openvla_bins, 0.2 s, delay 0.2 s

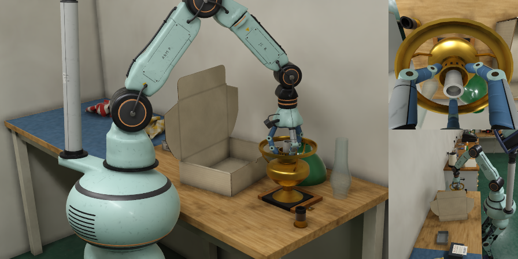R 298 70 1794, 5 95 31, -18 -29 94, 52, tips 0 -33 146, 29 18 146, -30 17 146. Base. Camera 1592, -5 -95 -31

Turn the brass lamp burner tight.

127 128 128 134 214 157 66 128 128 128 128 128 128 128 128 128 128 128 128
